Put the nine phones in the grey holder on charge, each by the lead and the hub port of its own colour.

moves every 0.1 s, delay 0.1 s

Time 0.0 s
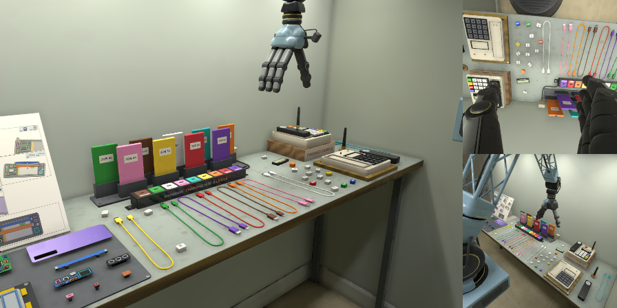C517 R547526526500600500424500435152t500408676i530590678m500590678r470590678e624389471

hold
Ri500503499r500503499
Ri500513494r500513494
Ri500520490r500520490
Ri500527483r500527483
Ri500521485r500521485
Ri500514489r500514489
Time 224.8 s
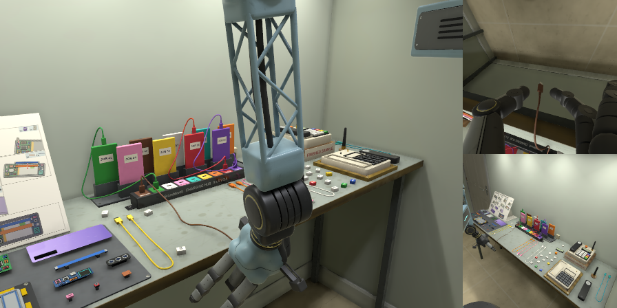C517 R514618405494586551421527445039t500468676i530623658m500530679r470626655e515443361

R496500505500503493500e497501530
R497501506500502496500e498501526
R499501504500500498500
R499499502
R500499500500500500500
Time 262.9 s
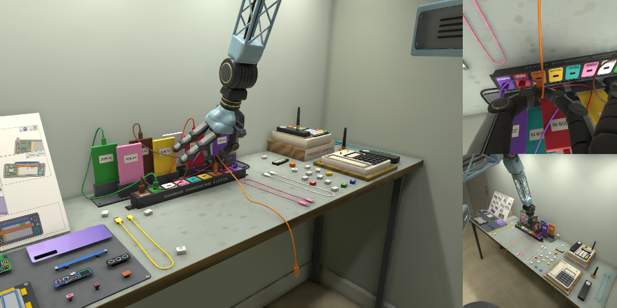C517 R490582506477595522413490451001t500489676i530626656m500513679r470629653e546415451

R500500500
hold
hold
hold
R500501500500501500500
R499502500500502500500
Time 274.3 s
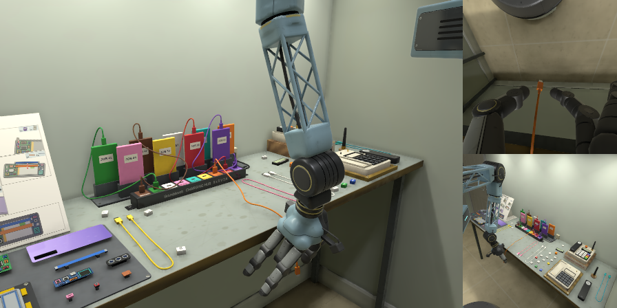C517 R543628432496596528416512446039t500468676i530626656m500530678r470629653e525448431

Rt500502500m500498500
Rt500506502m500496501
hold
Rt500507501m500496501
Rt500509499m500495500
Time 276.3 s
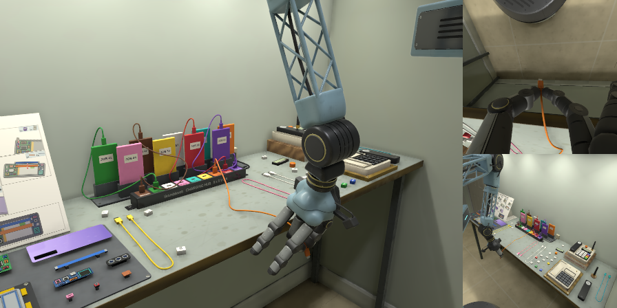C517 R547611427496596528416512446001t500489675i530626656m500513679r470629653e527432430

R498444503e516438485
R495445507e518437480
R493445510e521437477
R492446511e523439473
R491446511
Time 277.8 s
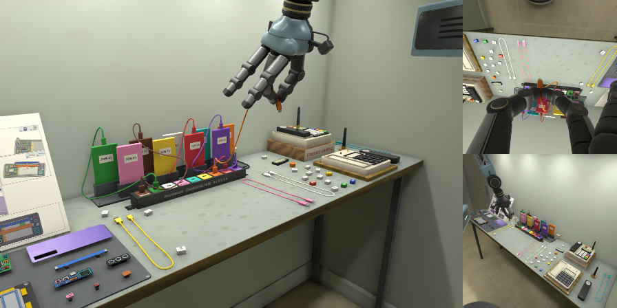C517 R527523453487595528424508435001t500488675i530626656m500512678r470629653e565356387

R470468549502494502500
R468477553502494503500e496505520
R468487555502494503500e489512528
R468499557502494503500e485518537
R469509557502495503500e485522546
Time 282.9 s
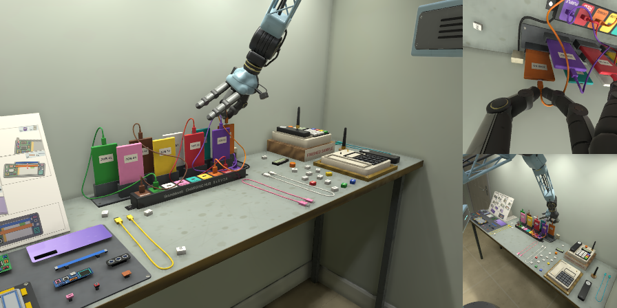C517 R499555550456586525436490423001t500489675i530626656m500513678r470629653e576407474

hold
Rt500504500
Rt500505499
R500505499500499500500
R500505499501498499500
R500506499501497499500
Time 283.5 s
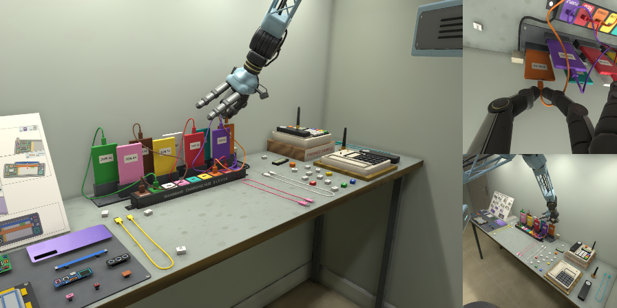C517 R499555550456586525436490423000t500489676i530626656m500513678r470629653e576407474

R500507499e502505504
R500508500e502506504
R500509500e501506503
Re499506502
R500508499
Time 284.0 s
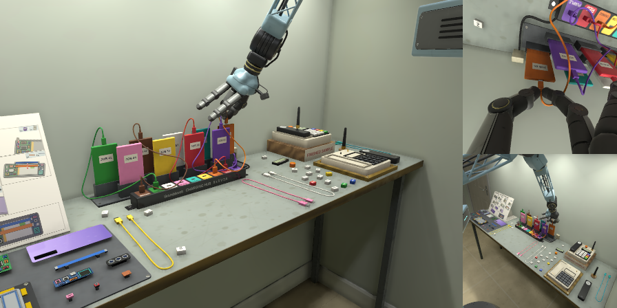C517 R499556550456586525439492421000t500489676i530626656m500513678r470629653e578408475

Rt500500498m500492497
Rt500501498m500491497
Rt500501497
Rt500503497m500491496
Rt500505498
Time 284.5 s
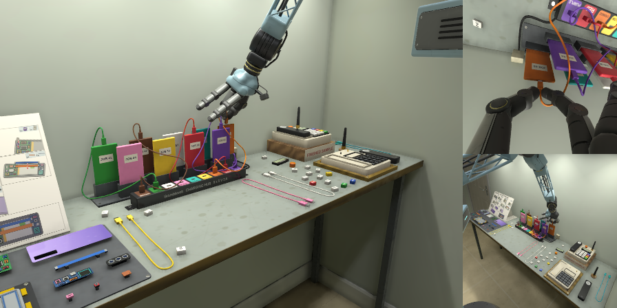C517 R498556550456586525439492421001t500488675i530626656m500512678r470629653e578408475

R501507500500500499500t500508499m500492497
R500508499500501496500
R499508498501503494500
R497509498
R498511499t500500501m500495500
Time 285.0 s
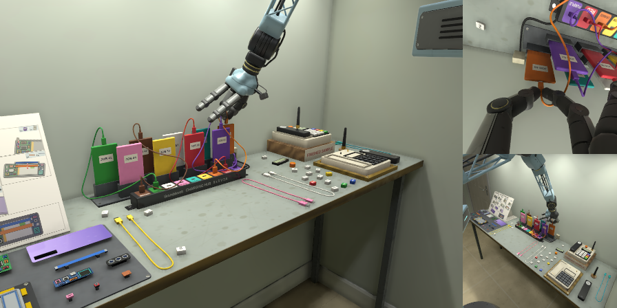C517 R498556550459587527437494422000t500489675i530626656m500513677r470629653e572408471

hold
R501511499
Rm500494499
Rt500502500m500493498
R501509500t500503499m500492497
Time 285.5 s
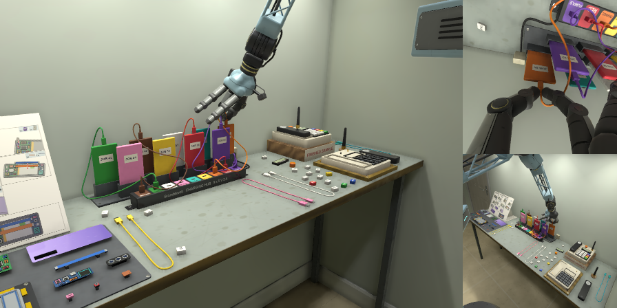C517 R498557550461588528436496423001t500488675i530626656m500513678r470629653e570408470

hold
hold
R500504500
R500499500
R500499500500500499500
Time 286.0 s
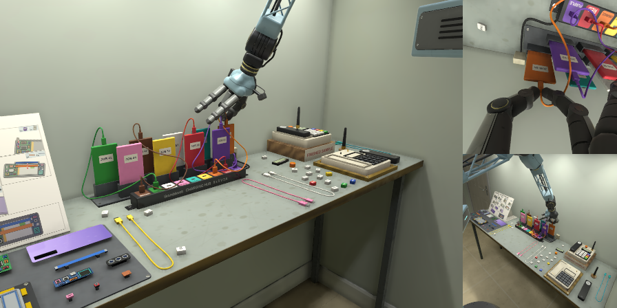C517 R498557550461588528436496423001t500489675i530626656m500513678r470629653e570408470

hold
Rt500503499
Rt500504498m500491497
Rt500505497
Rt500496498m500504499
hold
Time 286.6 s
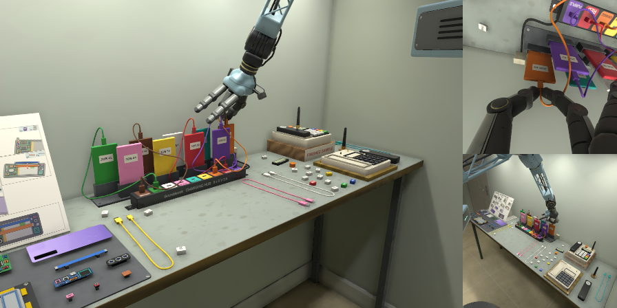C517 R498556550462588527436496423001t500488675i530626656m500512678r470629653e569408469

Rt500495498
Rt500493499m500504499
Rt500490501m500505500
Rt500488502m500506500
Rt500489502m500507501
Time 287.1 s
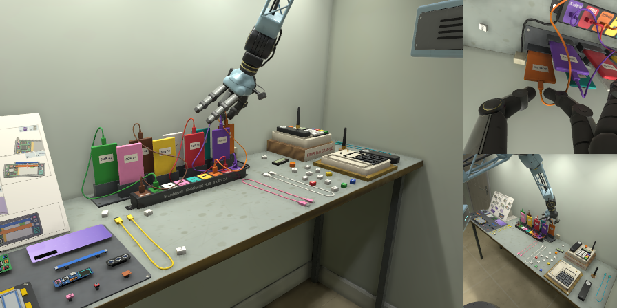C517 R498557550462588527436496423016t500478674i530626656m500518677r470629653e569408469

Rm500507501
Rt500496501m500507501
Rm500506501
hold
hold
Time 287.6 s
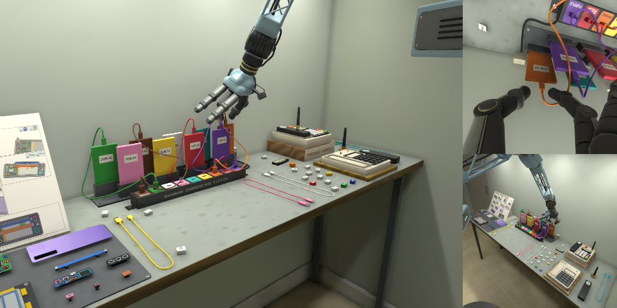C517 R498557550462588527436496423033t500470676i530626656m500526678r470629653e569408469

R502495498
R504489496
R508481494
R510477493
R511477493
R510480494
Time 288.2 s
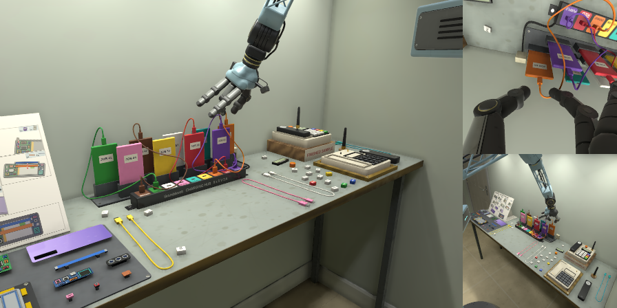C517 R500550548462588528436496423036t500469676i530626656m500528678r470629653e572401467

R506488497
R502496499
hold
hold
hold
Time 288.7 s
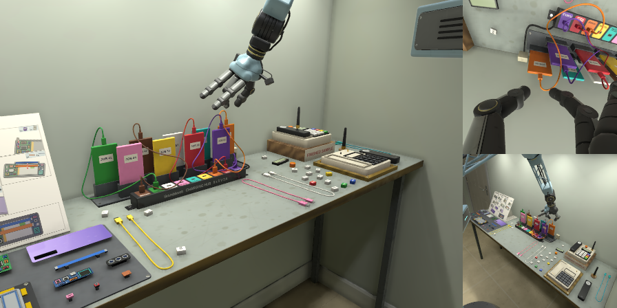C517 R503544546462588527436496423036t500469676i530626656m500528678r470629653e574395465

Rt500489500m500506500
Rt500489501m500507501
Rt500489500m500507500
Rt500489500m500507500
Rm500506500
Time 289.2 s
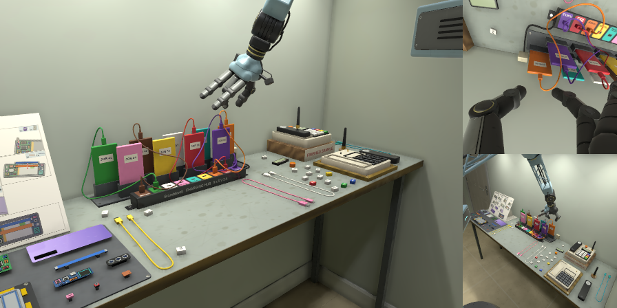C517 R503544546462588527436496423049t500461676i530626656m500534679r470629653e574395465

Rt500494500m500507500
Rm500507500
Rm500506500
hold
hold
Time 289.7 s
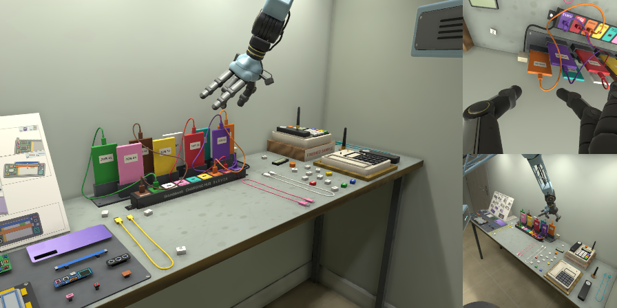C517 R503544546462588527436496423068t500452676i530626656m500543678r470629653e574395465

R506505489499501497500
R512510476498502494500
R515515463498503492500
R520519457498504490500
R523523453498504489500
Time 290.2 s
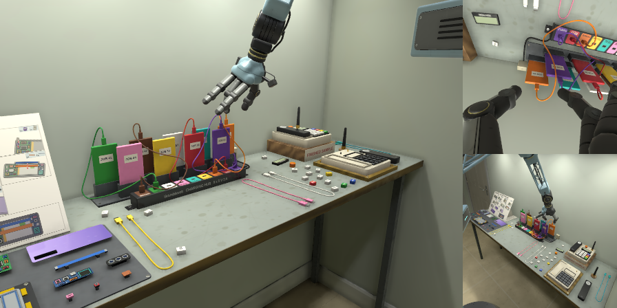C517 R507548538468591526434499425071t500452676i530626656m500546678r470629653e569393460

R524523450499504491500
R525523449498502495500
R527524450495500498500
R528525451491498500500
R526525451487497500500
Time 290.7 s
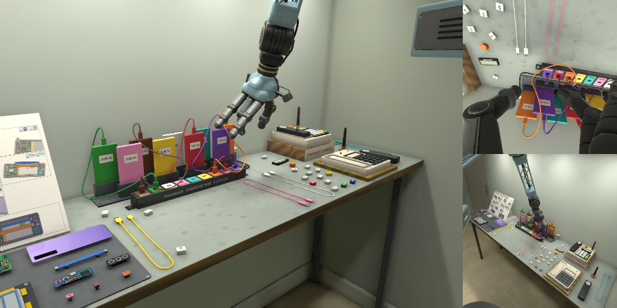C517 R520560513480595524431504428071t500452676i530626656m500546678r470629653e564391453

R525523451483496499500e517507520
R525524451481496497500e502511511
R524525452482497495500e489514503
R523525453485498494500e483516498
R523526454490499495500
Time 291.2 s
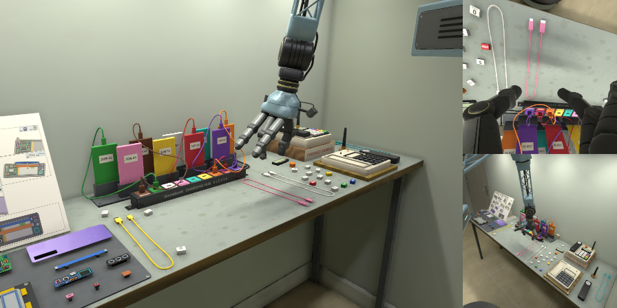C517 R532572489482598500435488425071t500452676i530626656m500546678r470629653e570394462

R521526458495499497500
R516526471
R509523483499500499500
R503515492
hold
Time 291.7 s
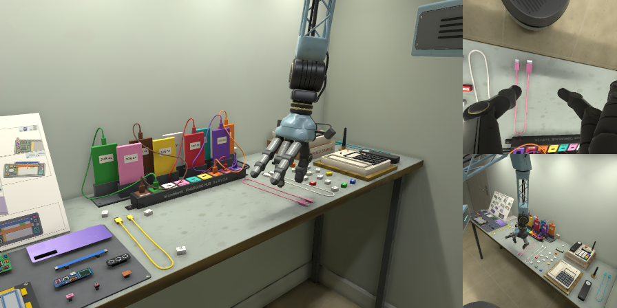C517 R543585469488599488435483426071t500452676i530626656m500546678r470629653e570404467

hold
hold
hold
hold
hold
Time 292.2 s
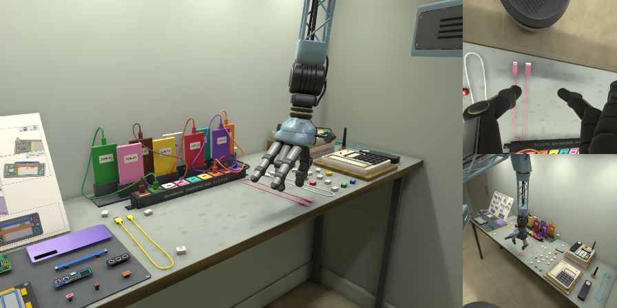C517 R543588468489599487435483426071t500452676i530626656m500546678r470629653e569405468

R495507493
R488514486
R485519482
R485519483
R492515489
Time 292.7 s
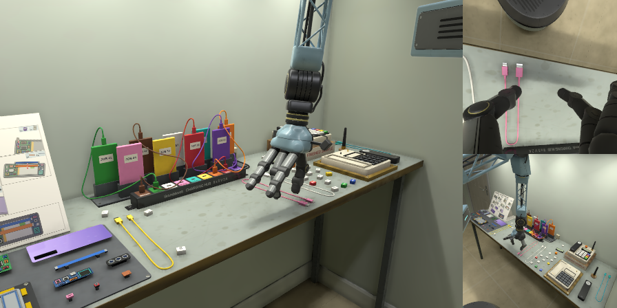C517 R539593463489599487435483426071t500452676i530626656m500546678r470629653e566410468

R497510497
R500506500
R500504500
R497503496t500498500
R494502493t500497500
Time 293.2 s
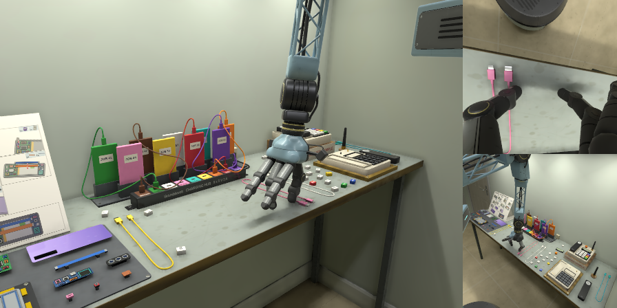C517 R537597461489599488435484426070t500452676i530626656m500546678r470629653e564414468

R491502490t500498500
R490501488t500501501
R493500491t500504501
R497497496t500507501
R501489501t500510500
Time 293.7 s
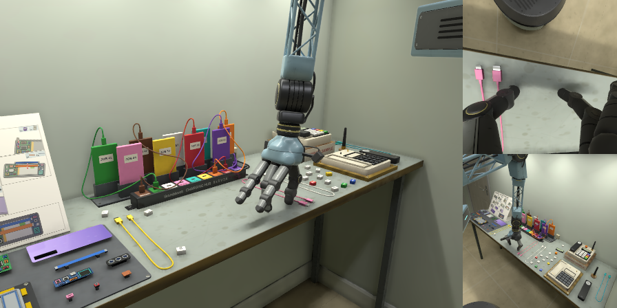C517 R533597456490599488435484426074t500449676i530626656m500546678r470629653e560414465

R503483503t500504500
R503487503t500499500
Rt500496500
R500500500
hold
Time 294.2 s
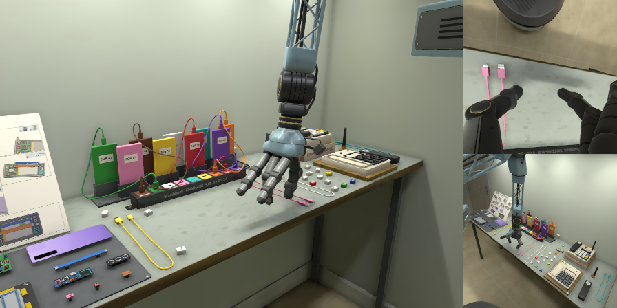C517 R534592457489599488435483426068t500454676i530626656m500546678r470629653e562409465

R502498500t500500497i500499501m500499497r500496504
R512496506t500504492m500495492
R525493513501500499500t500508487i500499501m500492487
R536491519504503496500t500510484m500491485
R540492519507506493500t500510488m500491489
